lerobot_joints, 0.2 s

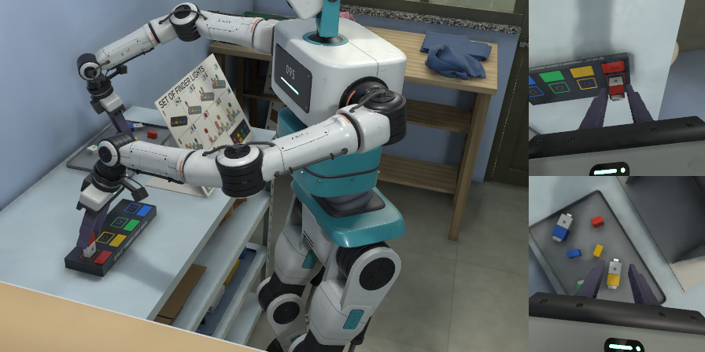R joints 92 51 -126 52 -73 86 163, 437 -535 64, -37 -9 -93, -24 97 0, 50. L joints 79 8 -91 61 -104 63 17, 618 -17 82, 28 -21 -94, 62 78 0, 39. Torso joints 384. Base. Camera 708 1246 962, -33 -80 -50, -93 35 4
{"right_j1.pos": 92.1, "right_j2.pos": 50.8, "right_j3.pos": -125.8, "right_j4.pos": 51.9, "right_j5.pos": -73.2, "right_j6.pos": 85.9, "right_j7.pos": 163.3, "right_grip.pos": 39, "left_j1.pos": 78.9, "left_j2.pos": 7.9, "left_j3.pos": -91.3, "left_j4.pos": 60.6, "left_j5.pos": -104.2, "left_j6.pos": 62.5, "left_j7.pos": 16.7, "left_grip.pos": 31, "t1.pos": 384.0, "forward.pos": 0.0, "left.pos": 0.0, "turn_left.pos": 0.0}

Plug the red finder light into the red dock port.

{"right_j1.pos": 92.1, "right_j2.pos": 50.8, "right_j3.pos": -125.7, "right_j4.pos": 51.9, "right_j5.pos": -73.2, "right_j6.pos": 85.9, "right_j7.pos": 163.3, "right_grip.pos": 39, "left_j1.pos": 78.8, "left_j2.pos": 7.9, "left_j3.pos": -91.4, "left_j4.pos": 60.5, "left_j5.pos": -104.3, "left_j6.pos": 62.4, "left_j7.pos": 16.7, "left_grip.pos": 36, "t1.pos": 384.0, "forward.pos": -0.2, "left.pos": 0.0, "turn_left.pos": 0.0}
